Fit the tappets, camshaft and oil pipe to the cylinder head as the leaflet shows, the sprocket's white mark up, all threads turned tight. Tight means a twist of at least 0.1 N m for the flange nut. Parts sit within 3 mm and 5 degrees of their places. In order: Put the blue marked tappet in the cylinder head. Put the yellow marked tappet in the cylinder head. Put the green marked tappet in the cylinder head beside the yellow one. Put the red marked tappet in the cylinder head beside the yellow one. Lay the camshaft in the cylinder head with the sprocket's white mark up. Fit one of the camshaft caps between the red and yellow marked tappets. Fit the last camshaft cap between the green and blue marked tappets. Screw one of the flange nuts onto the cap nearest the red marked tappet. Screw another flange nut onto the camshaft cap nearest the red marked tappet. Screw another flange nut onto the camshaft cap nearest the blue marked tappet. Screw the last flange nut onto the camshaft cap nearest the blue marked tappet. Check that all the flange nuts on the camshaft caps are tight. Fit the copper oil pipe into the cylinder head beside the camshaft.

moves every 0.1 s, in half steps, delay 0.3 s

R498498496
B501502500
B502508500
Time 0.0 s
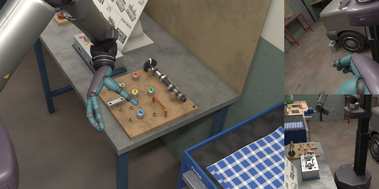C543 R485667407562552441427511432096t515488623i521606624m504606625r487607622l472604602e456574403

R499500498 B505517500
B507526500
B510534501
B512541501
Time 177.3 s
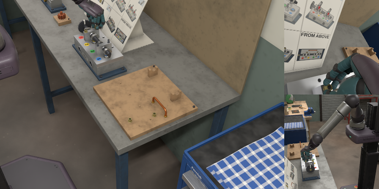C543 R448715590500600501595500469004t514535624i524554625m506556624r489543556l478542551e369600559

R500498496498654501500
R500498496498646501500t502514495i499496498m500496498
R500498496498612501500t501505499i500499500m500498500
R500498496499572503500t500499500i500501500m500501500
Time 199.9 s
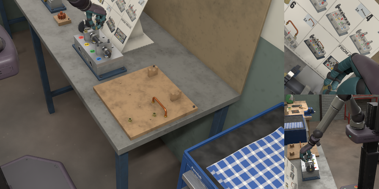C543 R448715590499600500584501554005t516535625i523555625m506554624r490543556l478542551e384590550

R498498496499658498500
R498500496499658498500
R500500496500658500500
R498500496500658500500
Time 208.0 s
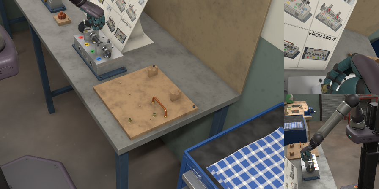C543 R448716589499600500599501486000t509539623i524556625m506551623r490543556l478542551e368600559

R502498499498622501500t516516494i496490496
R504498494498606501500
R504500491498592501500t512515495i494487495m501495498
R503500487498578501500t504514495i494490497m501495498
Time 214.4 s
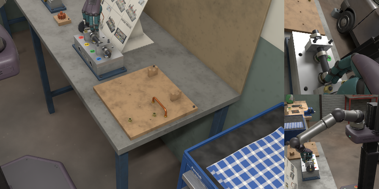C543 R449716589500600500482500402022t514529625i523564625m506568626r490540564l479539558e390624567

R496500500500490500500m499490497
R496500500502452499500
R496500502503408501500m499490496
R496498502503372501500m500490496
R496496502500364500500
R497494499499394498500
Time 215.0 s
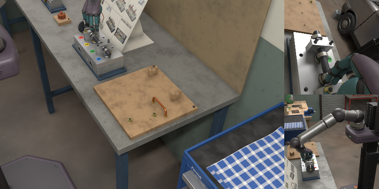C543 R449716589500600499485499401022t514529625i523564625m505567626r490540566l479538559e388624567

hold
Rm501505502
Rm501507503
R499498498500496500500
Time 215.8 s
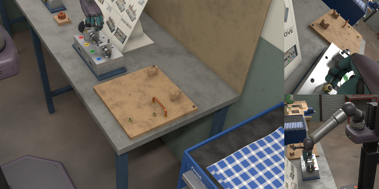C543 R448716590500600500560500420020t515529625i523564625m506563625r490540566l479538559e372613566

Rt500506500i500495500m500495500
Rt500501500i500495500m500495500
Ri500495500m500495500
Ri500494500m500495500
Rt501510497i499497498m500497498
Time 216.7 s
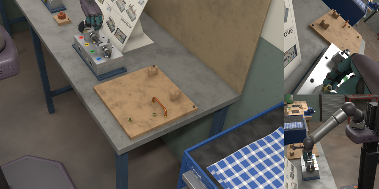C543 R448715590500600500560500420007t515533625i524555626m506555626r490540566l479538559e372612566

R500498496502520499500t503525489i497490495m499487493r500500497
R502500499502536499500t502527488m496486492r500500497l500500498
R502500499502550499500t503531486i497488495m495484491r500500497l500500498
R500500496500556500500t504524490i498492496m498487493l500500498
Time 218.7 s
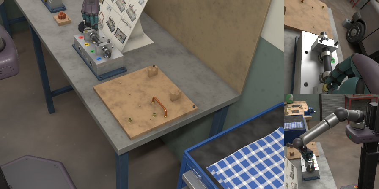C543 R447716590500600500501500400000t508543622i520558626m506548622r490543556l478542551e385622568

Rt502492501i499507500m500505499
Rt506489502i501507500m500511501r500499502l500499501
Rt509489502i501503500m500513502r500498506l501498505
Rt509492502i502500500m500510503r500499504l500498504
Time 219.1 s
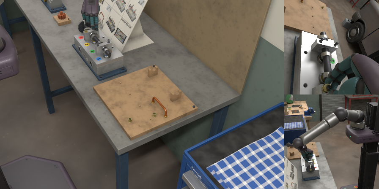C543 R447716590500600500501500400000t505541622i521559625m506551623r490543556l478542551e385622568

Rt504498501i502499500m500503502r501497504l501498504
Rt501501500r501498504l501498503
Rm500498500
Rr500500502l500500502
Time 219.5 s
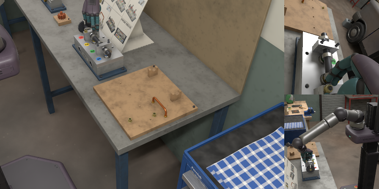C543 R449716590500600500501500400022t514528624i522565626m506565624r490541560l478540555e385622568

Rr499501501
Rm500498499r499501501
Rr500501501l500501501
R499500498500490500500m500497499r500500501
R499500498502458499500r500500501
R499498498502420499500
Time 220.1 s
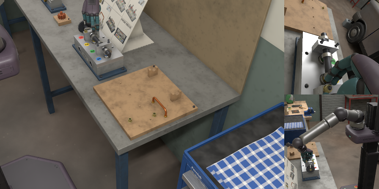C543 R448716590500600500501500400021t515529624i524564626m506566626r490540565l479538558e385622568

R499498498502390499500
R496496497499374498500
R497496499499368498500m500501500
R497498499499366498500
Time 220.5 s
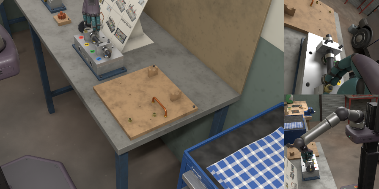C543 R448716590500600500517500401020t515529624i524564626m506564625r490540566l478539559e382620568

R496498502499366498500
R495498503500376500500t500504500i500494500m500496500
R495498503500410500500
R494498501500446500500t500504500i500494499m500496500
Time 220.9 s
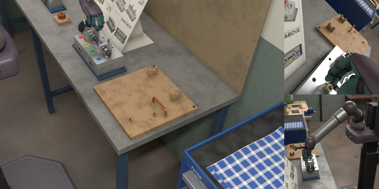C543 R448716590500600501574501433020t515529624i524564626m506564625r490540566l478539559e369610565

Rt500504500i500494499m500501500
Rt500499500i500495500
hold
Rt499500500
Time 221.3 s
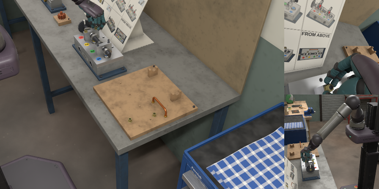C543 R448716591499600500598501480012t515532624i524558625m506561625r490540566l478539559e367602560

Rt500510497i499497498m500495498r500500499l501500499
Rt501518494i498493496m500491496r500500497l501500497
Rt501519493i498492496m500490496
R499498498502504499500t502517493i498491496m499489495r500500497l501500497
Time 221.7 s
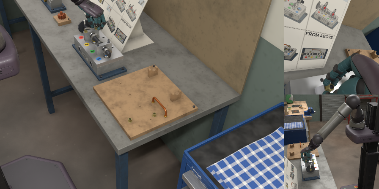C543 R448716591500600500599500484011t515532624i524554626m506563625r490540566l478539559e366601560

R501498497502518499500t502518493m499488495r500500497
R501498497500532500500t501514495i498493497m500490496l501501498
R501498497500544500500t500511497i498494498m500492497r500500497l500500498
R500498496500550500500t501512496m500491497l500500498
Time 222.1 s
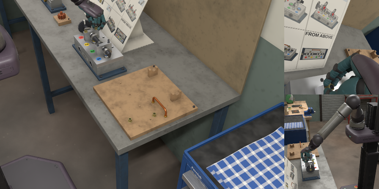C543 R448716591500600500599500483005t516538623i524553624m506563625r490540562l479539556e366601560

R500498496500552500500t501515495i498493498m500490496r500501497l500500498
R499498494500552500500t502512496i499496499m500492497l500501498
R499498494501552502500t502512496i499495498m500491497r500501498
R501498493501552502500t502513495i499494497m500491496r500501499l500501499
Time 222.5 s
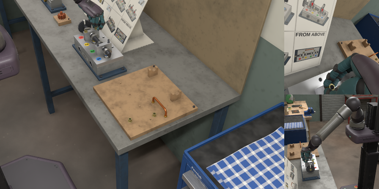C543 R448716591501600500592500462004t515538623i523552624m506562626r490540559l479539553e366604562

R501498493501552502500t502516494i498493497m500490496l500501499
R499498494500550500500t503518493i498492497m499489495r499501499
R499498494500548500500t503519492r499501499l500501499
R498498492498544501500t503520492i498492497m499488495l500501500
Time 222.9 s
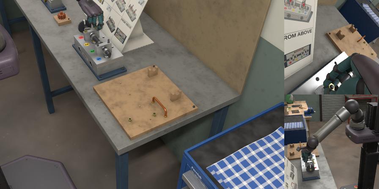C543 R448716591500600501581500441003t515538623i524552624m506562626r490541557l479540552e367608564

R498498492498532501500r500501499
hold
hold
hold
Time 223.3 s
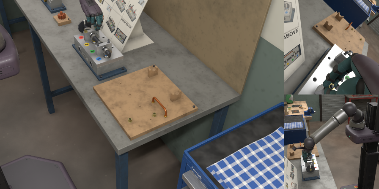C543 R448716591501600500561500421002t515539623i523551624m506561626r490542556l478542551e370613566

hold
Rt504519492i498493497
Rt502509497i499497499m500494498
Rt500499500i500501500m500501500
Rt500498500i500502500m500503500
Rt500496500i500504500m500505500
Rt500494500i500510500m500505500r500499502l500499502
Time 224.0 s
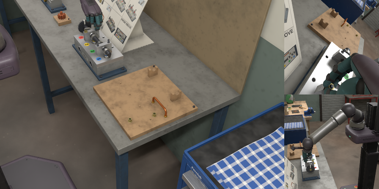C543 R448716591501600500557500418003t515538623i523551625m506561626r490543556l478542551e372614567

Rt500493500i500512500m500501500r500499504
Rt500496501i500511500m500499500r500497505l501498505
Ri500504500r500499506l501499503
Ri500499500r500500504l501498504
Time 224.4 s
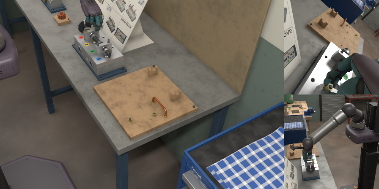C543 R448716590500600500557500418013t515533624i524557625m506566626r490542556l478542551e372614567

Rr500501503
Rr500500502l501499503
Rr500500502l500500502
hold
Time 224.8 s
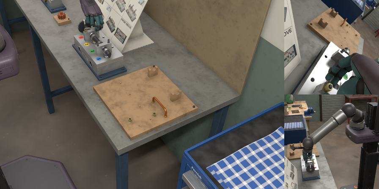C543 R448716590500600500557500418021t514529625i524566625m506565626r490540563l479540556e372614567

Rr500500501
hold
R503498496502482499500
R506498495502456499500t500502500i500501501m501498500
R505498493500448500500t500506500i500497501m501494500
R504498494500458500500i500496500
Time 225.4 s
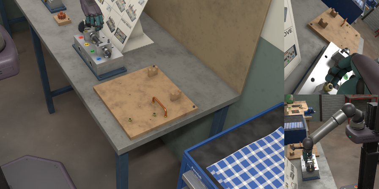C543 R448716590500600500557500418020t515529625i524564625m506565626r490541566l479539559e372614567

Rt500506500i500494500m500494500
Rt500501499i500494499m500494499
Ri500494500m500494499
Ri500495500m500499499
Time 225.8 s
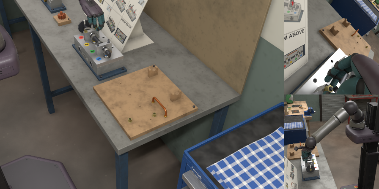C543 R449716590500600500573500432014t515533625i524562626m507560626r490541566l479539559e369611565

Ri500495500
Rt500503499i500498499m499498499
Rt501516495i498494497m499491496r500500499l500501499
Rt503528489i497490495m499485493r500500497l501500497
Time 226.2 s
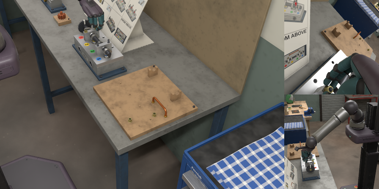C543 R449716590500600500576500435009t515531625i524555626m507557626r490541566l479539559e369610565

Rt504535484i497487494m499482491l501501497
Rm498482490r500500497
R500498496500512500500i497490495m498481489r500500497l501501498
R501498493500528500500i497494497m500480489l500500498
R503498492500544500500i498496498m499478488r500500497l500500498
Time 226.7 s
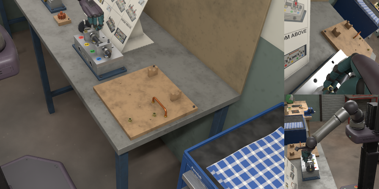C543 R449716590500600500576500435003t515534624i523549623m506556626r490541563l479539557e369610565

R502498490500554500500
R499498489501560502500t505531485m499478487r500501497l500501498
R498498487501562502500
R498498487501562502500
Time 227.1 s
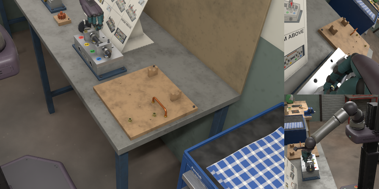C543 R449716591501600500571500430001t514536624i522546622m506558626r490541561l479540555e370612566

R496498488500562500500i500498499m499477487r500501498l500501498
R496498488500562500500
R495498489501562502500
R495500489501562502500t509533485i500501501m498475485r499501499
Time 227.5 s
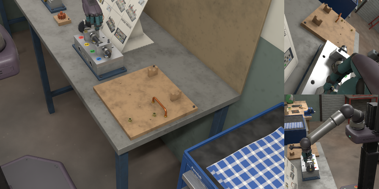C543 R449716590501600500544500410001t512535624i521545621m506558626r490541558l479541552e375616567

R495500489501562502500
R493500490501552502500t511534484i500503501m498476486
Rt501529486i498491495m498474484
Rt501520489i496482492m499483490
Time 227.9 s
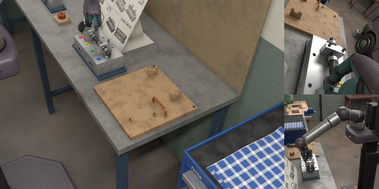C543 R450715590501600500514500401002t510534624i521543621m507559627r490542556l478542551e382621568

hold
hold
hold
R491498504t503516492i498483493m499484491
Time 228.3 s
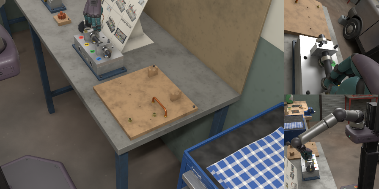C543 R450716587502600499492499400000t516550619i522554625m506552625r490543556l478542551e387623568

R496498500t502510495i498486494m499487493
R498498496t501505498i497491496m499490494r500501499l500501499
R499496494t500495502i497499500m500494497r500501498l500501498
R497490495t499488504i500502501m501497499l500501499
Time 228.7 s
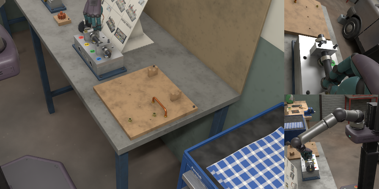C543 R450716588502600499492499400000t516551619i526549624m506553626r490543556l478542551e387623568

R498484496t499489503r500500502l501499502
R498476496r500499504l501498504
R499472498t499494502i500499500m500498499r500499502l501499502
R501470497t499493502i500502500m500502499r500499502l500500501
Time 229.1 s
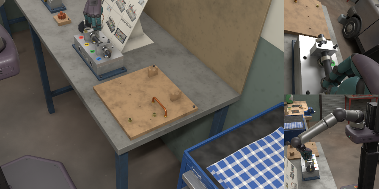C543 R450715587501600500492500400000t515548620i524551625m506551625r490543554l478543549e387623568

R500472496t499488502i501509500m500510500r500497504l501497503
Rt499484503i500513501m500515501r500499505l500499505
R498488496t500489502i499511500m500512501r500499504l500499504
Rl500500502
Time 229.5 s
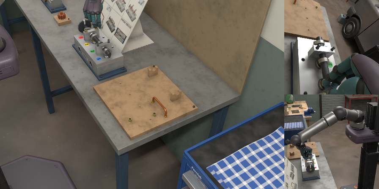C543 R450712587501600500492500400000t515542622i525553625m506552625r490542558l478541552e387621567

Rr500500502l500500502
Ri500501500r500500502
Rr500500502l501500502
R501494497r500500502
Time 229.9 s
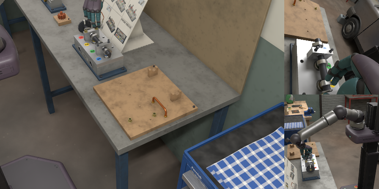C543 R451710587500600500492500400021t515529624i524565626m506565626r490540563l478539557e387619566

R500478496500496500500
R502460490500488500500
R512456461500462500500
R523466426500434500500
R534486389500412500500
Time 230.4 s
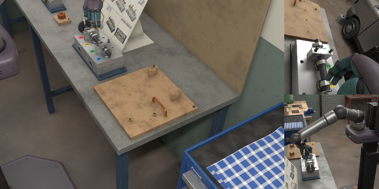C543 R451708587500600500492500400023t515528624i524565625m506566626r490540566l479539559e387619566

R541506363500400500500
R548522349500396500500
R550532341498394501500
R551536338497394499500
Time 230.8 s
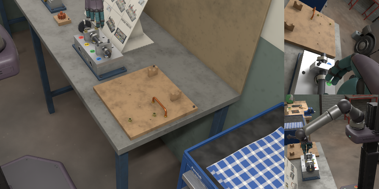C543 R455704577500600501524501403023t515528624i524565625m506566626r490540566l479539559e380609563

R550540339499396498500
R550540339499396498500
R548542340500396500500
R548542340500396500500
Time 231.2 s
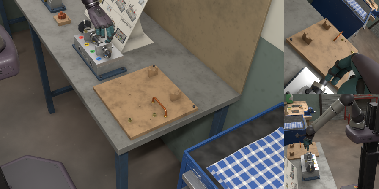C543 R463709553500600500572501430023t515528624i524565625m506566626r490540566l479539559e378597557

R546542341502398499500e662508435
R546542341502398499500e676530423
R546542341502398499500e685550410
R546544341503398501500e685568392
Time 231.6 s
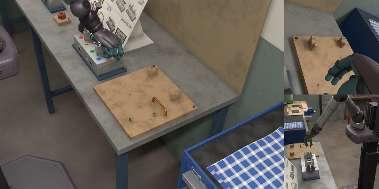C543 R471715530499600499597501477023t515528624i524565625m506566626r490540566l479539559e391593550

R545544339503398501500e679582375
R546546336503396501500e667596363
R544546337503396501500e647606355
R541548345501400502500
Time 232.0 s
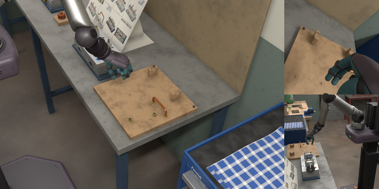C543 R479721509500600499597500524023t515528624i524565625m506566626r490540566l479539559e418598538

R535546360501408502500
R525542389501426502500
R517536422503444501500
R507524456502466499500
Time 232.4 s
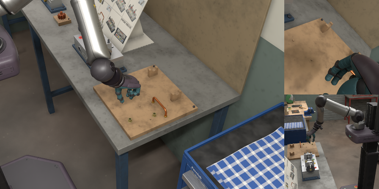C543 R487728486500600499570500571023t515528624i524565625m506566626r490540566l479539559e442613518

R503514479500482500500
hold
hold
hold
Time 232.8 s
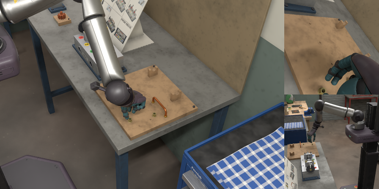C543 R490734471500600500541500591023t515528624i524565625m506566626r490540566l479539559e451625503

hold
hold
R498498501
R497498504
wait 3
R498498501
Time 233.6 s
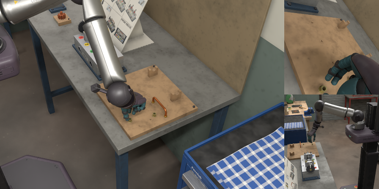C543 R491734470499600500539500592023t515528624i524565625m506566626r490540566l479539559e451626502

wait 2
R500512500500504500500
R500526500500508500500
R500536500
R500538500499506498500
R500526500
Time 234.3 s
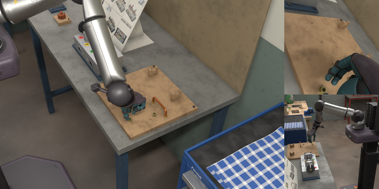C543 R491735471499600500539500592023t515528624i524565625m506566626r490540566l479539559e451626502

R500514500
hold
Rt500505500i500495500m500495500
hold
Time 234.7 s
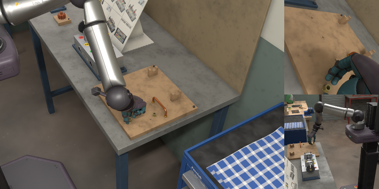C543 R491740471500600500543500590023t515528624i524565625m506566626r490540566l479539559e452630502

Rt500505500i500494500m500494500
Rt500504500i500494500m500494500
Rt500504500i500494500m500494500
Rt500504500i500494500m500494500
